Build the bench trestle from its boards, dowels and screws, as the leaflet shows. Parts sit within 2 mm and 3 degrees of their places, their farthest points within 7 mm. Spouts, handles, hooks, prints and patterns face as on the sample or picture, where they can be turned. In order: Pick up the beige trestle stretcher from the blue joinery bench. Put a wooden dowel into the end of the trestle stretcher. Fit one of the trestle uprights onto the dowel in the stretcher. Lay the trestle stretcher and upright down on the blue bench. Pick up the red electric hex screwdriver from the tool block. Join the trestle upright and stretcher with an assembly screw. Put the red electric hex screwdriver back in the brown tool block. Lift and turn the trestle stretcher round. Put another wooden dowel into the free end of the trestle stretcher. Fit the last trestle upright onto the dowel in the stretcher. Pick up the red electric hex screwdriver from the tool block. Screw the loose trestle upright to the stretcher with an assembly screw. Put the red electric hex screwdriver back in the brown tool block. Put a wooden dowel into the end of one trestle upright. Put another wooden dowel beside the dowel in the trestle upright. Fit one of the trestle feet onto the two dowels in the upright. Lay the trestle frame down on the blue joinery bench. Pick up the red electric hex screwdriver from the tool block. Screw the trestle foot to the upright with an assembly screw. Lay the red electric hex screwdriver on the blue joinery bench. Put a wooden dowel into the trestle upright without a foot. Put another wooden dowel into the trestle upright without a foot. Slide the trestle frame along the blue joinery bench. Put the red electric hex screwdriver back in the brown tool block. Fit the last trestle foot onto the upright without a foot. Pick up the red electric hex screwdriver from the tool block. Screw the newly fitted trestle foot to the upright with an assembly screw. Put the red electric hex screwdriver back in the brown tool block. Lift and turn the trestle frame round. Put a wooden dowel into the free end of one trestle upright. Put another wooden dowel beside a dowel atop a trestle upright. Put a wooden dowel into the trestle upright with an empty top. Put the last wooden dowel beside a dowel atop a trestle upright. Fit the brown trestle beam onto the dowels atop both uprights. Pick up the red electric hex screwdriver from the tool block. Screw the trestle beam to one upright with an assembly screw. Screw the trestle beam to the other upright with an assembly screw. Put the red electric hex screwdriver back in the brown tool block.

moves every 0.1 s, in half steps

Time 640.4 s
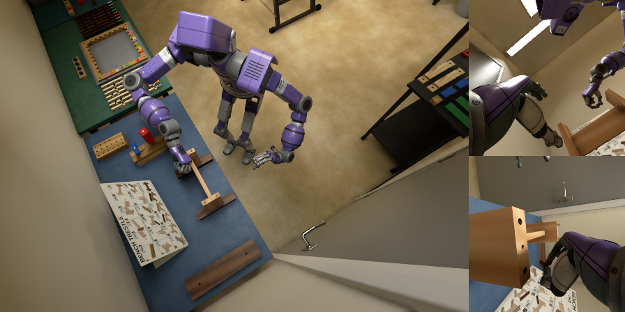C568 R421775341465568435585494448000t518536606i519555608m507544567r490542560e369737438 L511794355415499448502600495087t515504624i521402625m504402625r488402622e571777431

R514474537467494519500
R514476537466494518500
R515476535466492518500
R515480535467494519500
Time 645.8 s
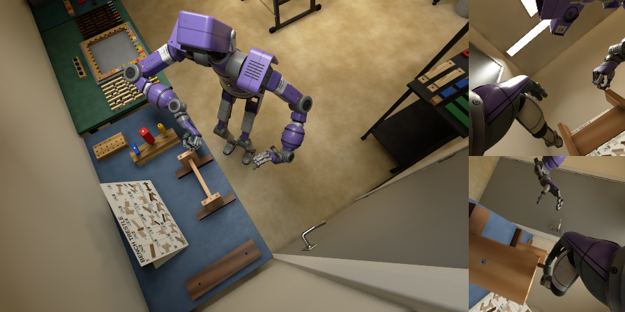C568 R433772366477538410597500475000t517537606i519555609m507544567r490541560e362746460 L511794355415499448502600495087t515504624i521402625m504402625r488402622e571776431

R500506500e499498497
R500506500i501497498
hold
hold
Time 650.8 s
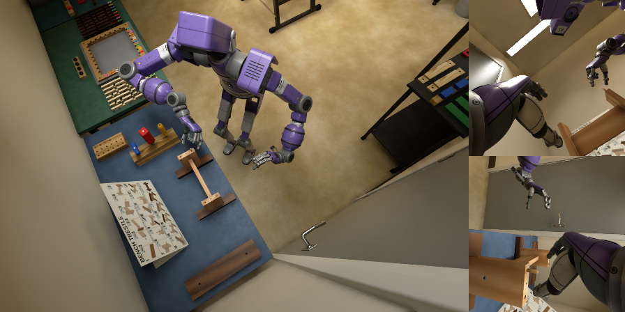C568 R434765370475564427592493462041t515506624i515582625m506543574r490540566e361736454 L511794355415499448502600495087t515504624i521402625m504402625r488402622e571777431

R501482489532514483500t499513500i500488500e504454466
R501484489532514483500t500512500i500488500
R499486488532514483500t500510500i500488500
R499486488531512485500t500509500i500489500
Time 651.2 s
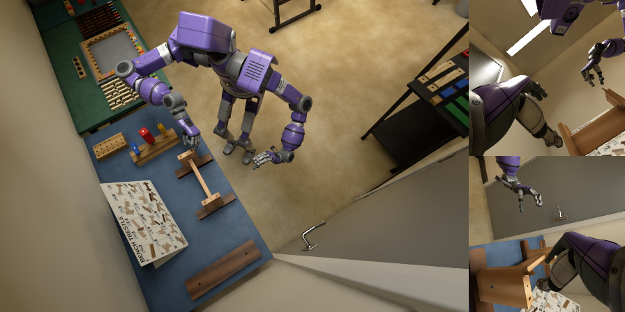C568 R435762369478582446587492451020t515520624i515567626m506543574r490540566e362727448 L511794355415499448502600495087t515504624i521402625m504402625r488402622e571777431

R499484488530512482500t500509500i500494500
R499486488530514482500i500498500
R501486489532514483500t501503499i501494499r500500499
R499486488532514483500t500501500i500499500r501500500
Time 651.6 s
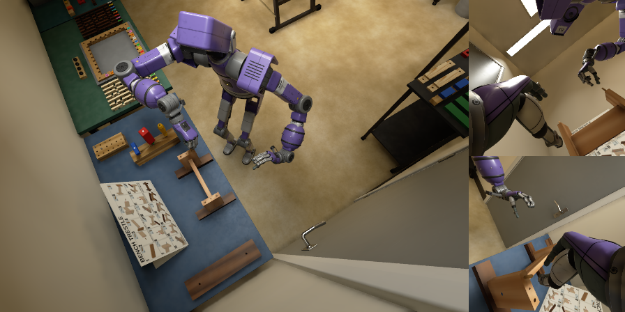C568 R435759367485594469581493441010t515528624i516561625m506543574r490540565e364722443 L511794355415499448502600495087t515504624i521402625m504402625r488402622e571777431

R500486487530514482500i500499500
R499488488529512484500t500505499i500497499m500500499r500500499
R499488488529512484500t500502500i500501500m500500501r500500501e514484478
R498492487529512484500t500502500i500499500
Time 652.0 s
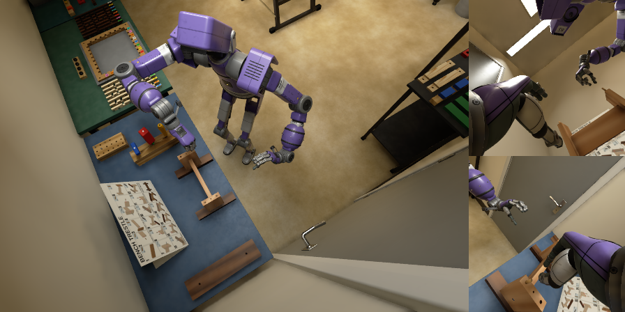C568 R435757365495599491574497433007t515530624i516560625m506543574r490540566e367719438 L511794355415499448502600495087t515504624i521402625m504402625r488402622e571777431

R498506490523510487500t500504499i500496499m500500499r500500499
R500520496513506493500t500501500i500501500m500501500r499500500
R500518500505504498500
Rt500499501m500500501r500500501
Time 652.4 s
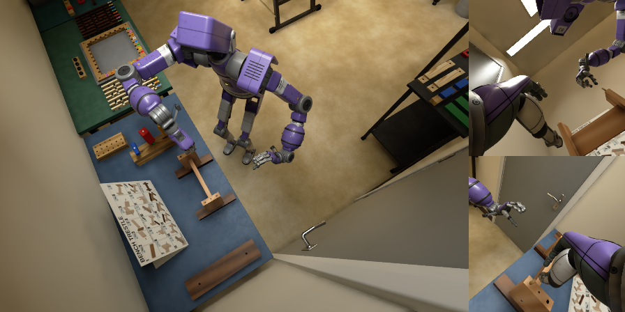C568 R435760365500600500571500429006t515531624i516561625m506544574r489540566e369720436 L511794355415499448502600495087t515504624i521402625m504402625r488402622e571777431

R500500500500500500500
hold
R498504499
R498516499
R498530499
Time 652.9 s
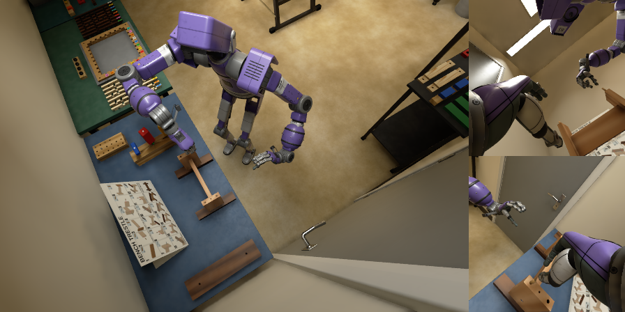C568 R435761365500600500571500430006t515531624i516561625m506544575r490540566e368721436 L511794355415499448502600495087t515504624i521402625m504402625r488402622e571777431

R498534499
R498528499
R500522500
R500518500
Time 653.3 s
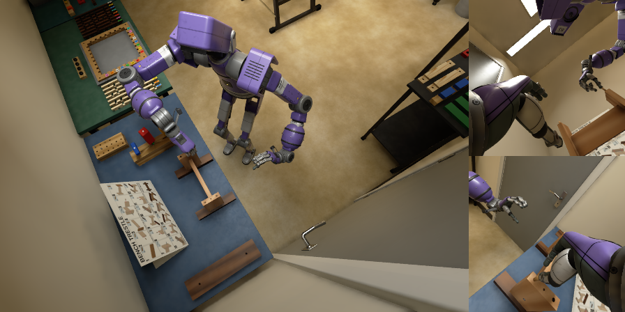C568 R435767364500600500571500430006t515531624i516561625m506544575r490540566e368725436 L511794355415499448502600495087t515504624i521402625m504402625r488402622e571777431

R500518500
R500522500
R500524500
R500526500
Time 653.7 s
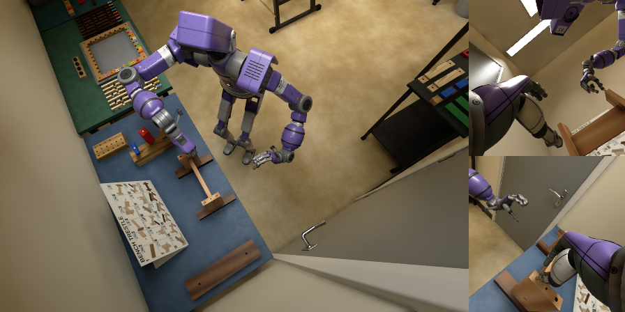C568 R435770364500600500571500429006t515531624i516561625m506544575r490540566e368726436 L511794355415499448502600495087t515504624i521402625m504402625r488402622e571777431

R500528500
R500530500
R500532500
hold
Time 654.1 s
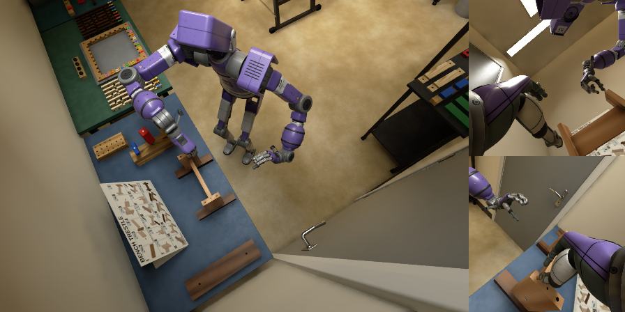C568 R435770365499600499571500429006t514532624i516561625m506544575r490540566e369727436 L511794355415499448502600495087t515504624i521402625m504402625r488402622e571777431

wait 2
Rt501500501
R500520500t502500501
R500498500
R494474499499502497500e494482506
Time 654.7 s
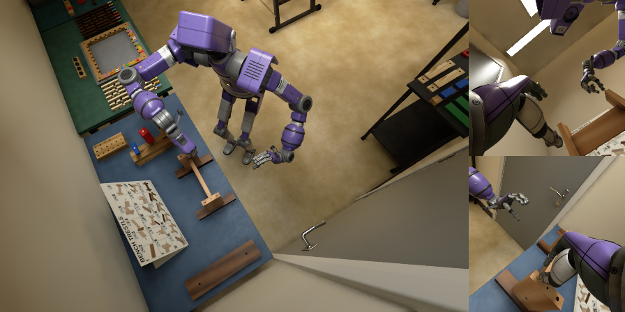C568 R435770365499600501571501430005t515532624i516561625m506544575r490540566e369726436 L511794355415499448502600495087t515504624i521402625m504402625r488402622e571777431

R482450504499506497500t502499501
R455444512498516499500t500499500
R426458520500528500500t499500500
R405472522500536500500
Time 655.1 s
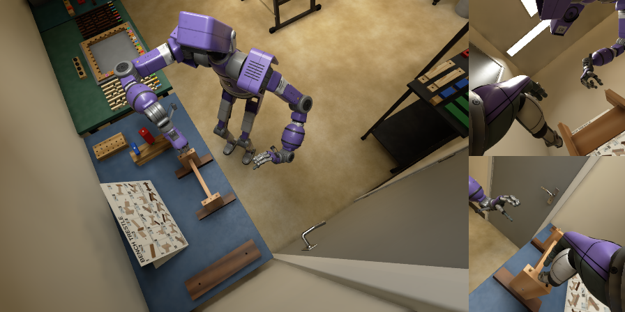C568 R428761366500600500565500424007t516531625i516561625m506544575r490540566e364721443 L511794355415499448502600495087t515504624i521402625m504402625r488402622e571777431

R399482523500536500500e467486575
R396488526500538500500e470488577
R398496525500538500500e476494571
R397504524500538500500e480500567
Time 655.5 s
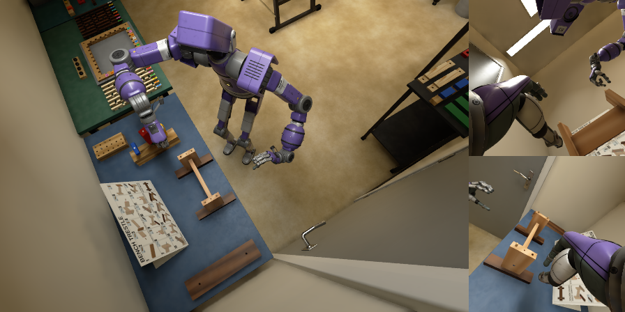C568 R404758372500600500538500407006t515531625i516561625m506544575r490540566e358719459 L511794355415499448502600495087t515504624i521402625m504402625r488402622e571777431

R399504523500538500500e486502565
R399508523500538500500e490502562
R398514525502536501500
R398520525502538501500
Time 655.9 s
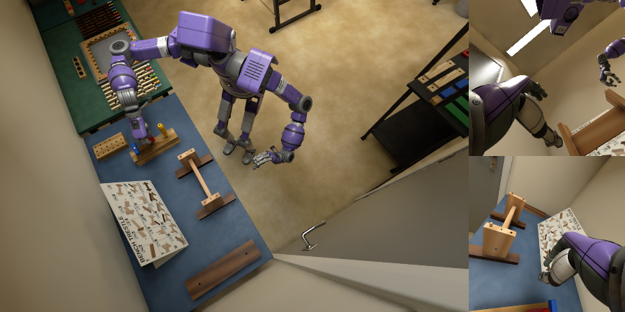C568 R382759378500600500511500401006t515531625i516561625m506544575r490540566e355720472 L511794355415499448502600495087t515504624i521402625m504402625r488402622e571777431

R399518523500538500500
R399522523500536500500
R399524523502536501500
R398528525502538501500
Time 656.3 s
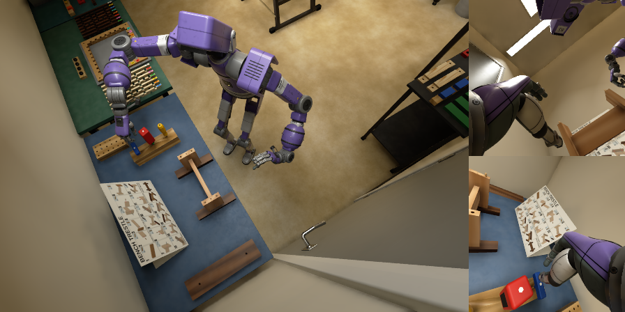C568 R360764383501600500483500401006t515531625i516561625m506544575r490540566e355721481 L511794355415499448502600495087t515504624i521402625m504402625r488402622e571777431

R398532525499538502500e501502528
R398534525499538502500e500500516
R397534524499538502500
R399540523500538500500
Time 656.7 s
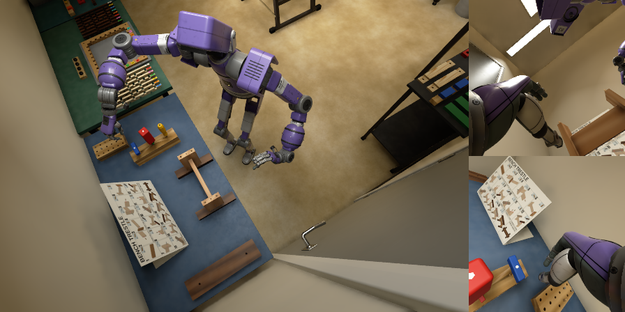C568 R338771388501600500456500410006t515531625i516561625m506544575r490540566e355722485 L511794355415499448502600495087t515504624i521402625m504402625r488402622e571777431

R401544524500538500500
R401548524502536501500
R401550524501536503500
R406554523499536502500
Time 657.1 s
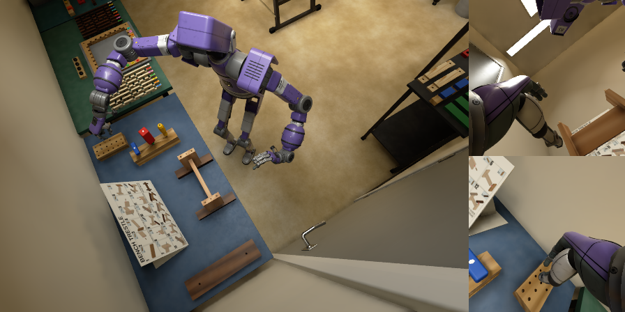C568 R316781394501600500433501426006t515531625i516561625m506544575r490540566e355725483 L511794355415499448502600495087t515504624i521402625m504402625r488402622e571777431

R409560522499534502500e501516469
R413562519499532502500
R418562518499530502500
R439560513502524501500
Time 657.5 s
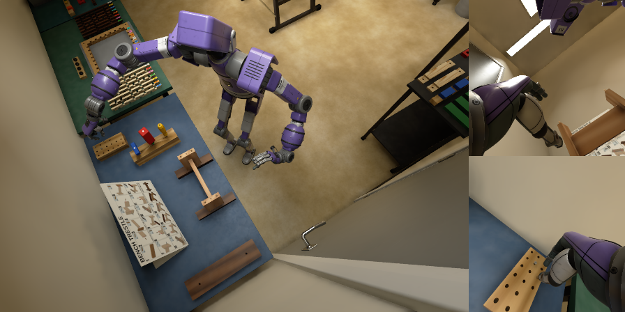C568 R298794398501600500417501444006t515531625i516561625m506544575r490540566e356730475 L511794355415499448502600495087t515504624i521402625m504402625r488402622e571776431

R467548507501514503500
R487534502499506502500
R496516500
hold
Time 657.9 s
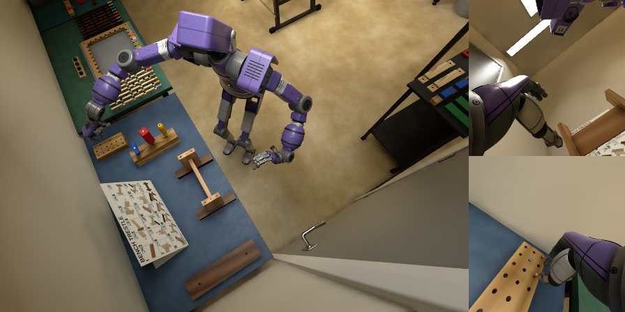C568 R293801400500600500414500450006t515531625i516561625m506544575r490540566e357734471 L511794355415499448502600495087t515504624i521402625m504402625r488402622e571776431

hold
R501500498
hold
R501504498
R502518501
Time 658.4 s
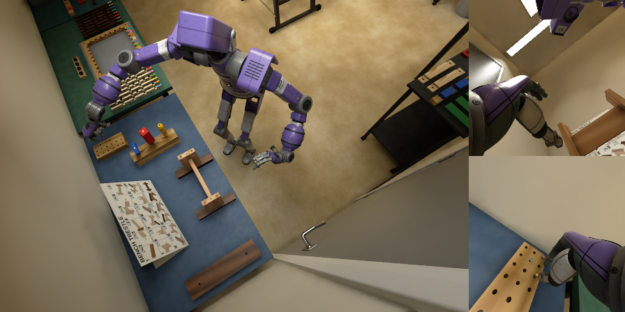C568 R293802399500600500414500449006t515531625i516561625m506544575r490540566e357734471 L511794355415499448502600495087t515504624i521402625m504402625r488402622e571776431

R502532501
R502536501
R502532501
R502528501502500501500
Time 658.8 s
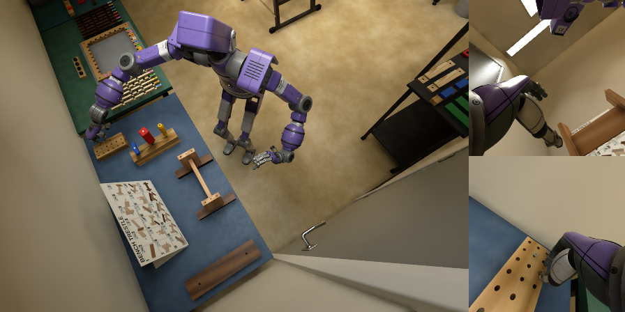C568 R293809400500600500414500449006t515531625i516561625m506544575r490540566e358737469 L511794355415499448502600495087t515504624i521402625m504402625r488402622e571776431

R502524501
R500512500
hold
hold
Rt500504500i500498501
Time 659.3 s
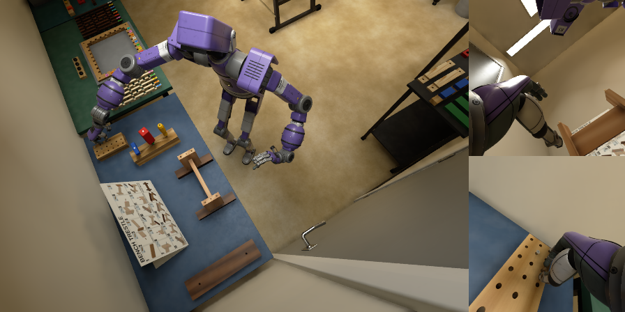C568 R293811400500600500414500449006t515531625i516561625m506544575r490540566e358738468 L511794355415499448502600495087t515504624i521402625m504402625r488402622e571776431

Rt500505500i500496501
Rt500502500i500499500
Rt500507498i501493498m500500499r500500499
Rt500502500i500498500m501500500r500501500
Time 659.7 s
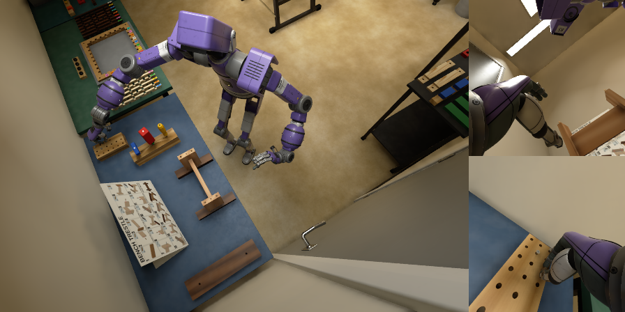C568 R293811400500600500414500449000t515537624i516557625m506544574r490540566e358738468 L511794355415499448502600495087t515504624i521402625m504402625r488402622e571776431

Rt500501500i500499500m501500500r500500501
Rt500502499i500498499r500500501
Rt501505498i501494498m499500497r500500497
Rt500504499i500496499r500500497
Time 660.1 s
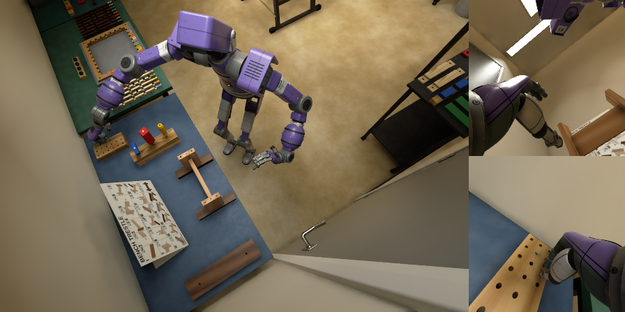C568 R293811400500600500414500449000t515537624i516557625m507544574r490540566e358738468 L511794355415499448502600495087t515504624i521402625m504402625r488402622e571776431

Rt501505498i501495498m500500497r500500497
Ri501495498m500500497r500500497
Rt500506498i501494498m500500497
Rm500500497r500500497
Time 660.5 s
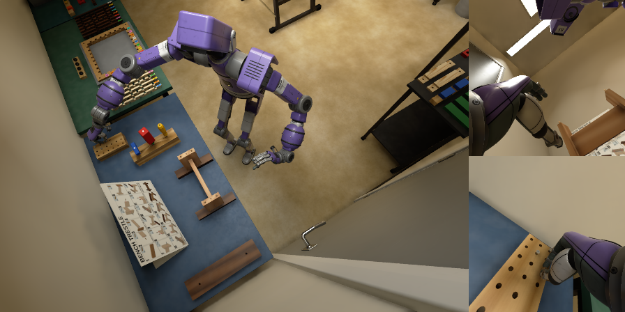C568 R293811400500600500414500449000t515537624i516556625m506544569r490541561e358738468 L511794355415499448502600495087t515504624i521402625m504402625r488402622e571776431

R500498500
R500490500m500500497r500501497
R500480500
R500474500
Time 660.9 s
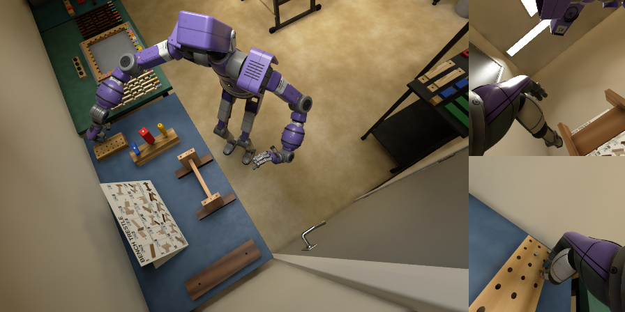C568 R293809400500600501414500449000t515537624i516556625m506544566r490541558e358738469 L511794355415499448502600495087t515504624i521402625m504402625r488402622e571776431

R500470500t501507498m500501498r500501499
R501462498e494476511
R506454497500498500500
R535452489500486500500
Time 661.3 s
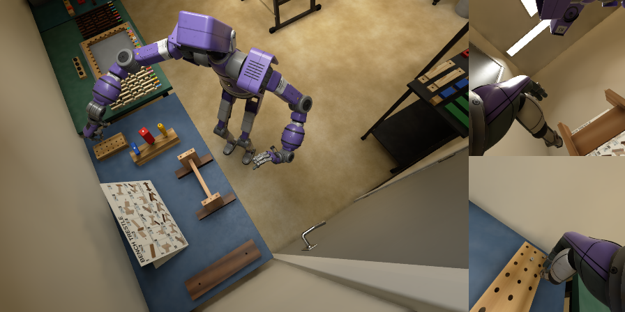C568 R295800399500600500415500448000t515538624i516556625m506545565r490542557e357733471 L511794355415499448502600495087t515504624i521402625m504402625r488402622e571777431

R568456479500474500500
R588458474501468498500
R596460469499466497500
R599460467499466497500
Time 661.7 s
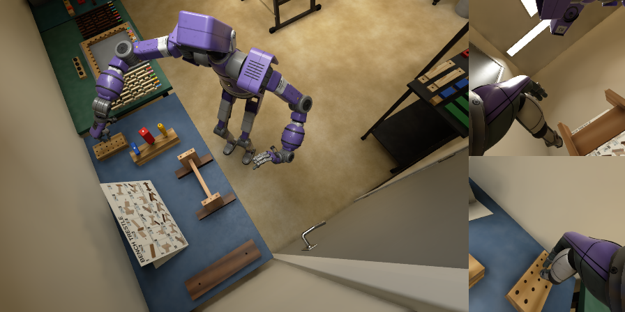C568 R314791393500600500429500429000t515538624i516556625m506545565r490542557e356729480 L511794355415499448502600495087t515504624i521402625m504402625r488402622e571777431

R600462469501466498500e498482517
R600460469500464500500e498482508
R600460469501464498500e499488502
R598456468501464498500e499486497
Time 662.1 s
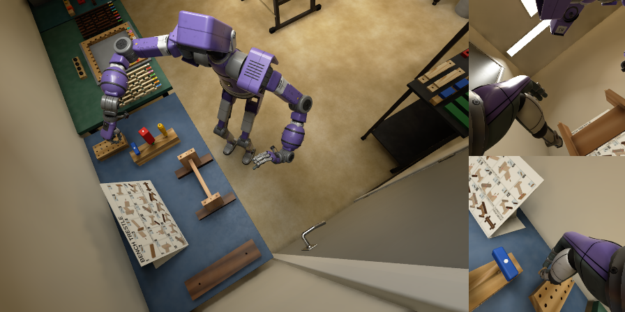C568 R335782387500600500450500414000t515538624i516556625m506545565r490542557e355726482 L511794355415499448502600495087t515504624i521402625m504402625r488402622e571776431

R598460468501464498500
R598460468499464497500
R598460468499464497500
R598462468500464500500
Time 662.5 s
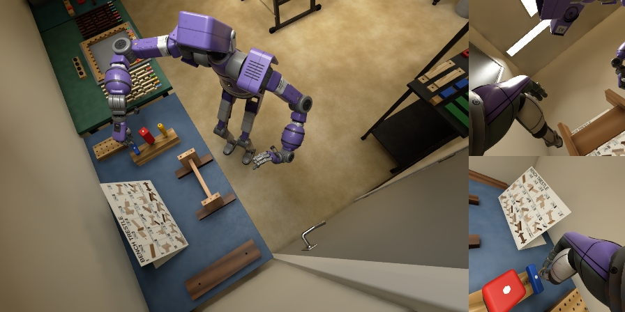C568 R356773380500600500474500403000t515538624i516556625m506545565r490542557e355724479 L511794355415499448502600495087t515504624i521402625m504402625r488402622e571777431

R598462468500464500500
R600464469501464498500e502486458
R598466468501464498500e504484454
R603466469500464500500e507486449
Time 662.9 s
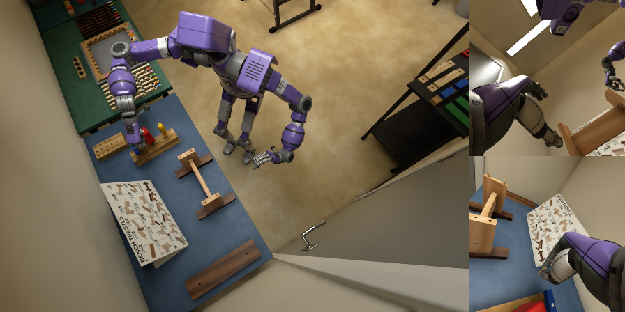C568 R378765373500600500501500400000t515538624i516556625m506545565r490542557e356722470 L511794355415499448502600495087t515504624i521402625m504402625r488402622e571777431

R600470469500464500500e509490444
R601476468501464498500e512492439
R604478467499464497500e517494434
R605482468498462499500e522494433
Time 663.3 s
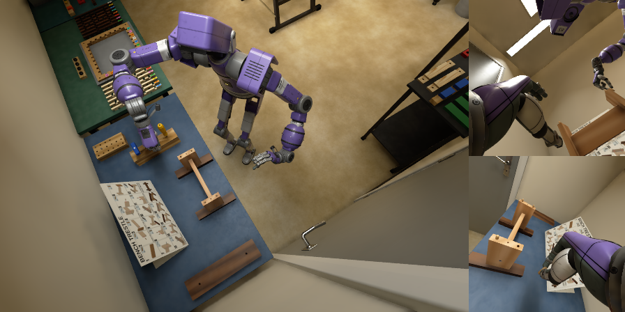C568 R400760366500600500528500404000t515538624i516556625m506545565r490542557e358720457 L511794355415499448502600495087t515504624i521402625m504402625r488402622e571777431

R603490469500462500500e526498430
R593502470501466498500e528502434
R584512474501470498500
R549522485498484499500t501506499i501493498
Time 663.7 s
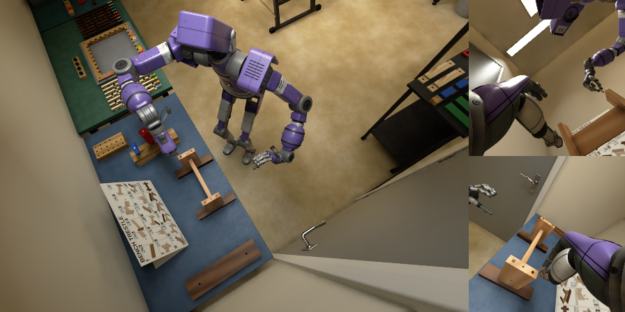C568 R419761360500600501550501413000t515538624i516556625m506545565r490542557e364720443 L511794355415499448502600495087t515504624i521402625m504402625r488402622e571776431

R518536496498494499500
R500524500
R497510501500500500500
hold
hold
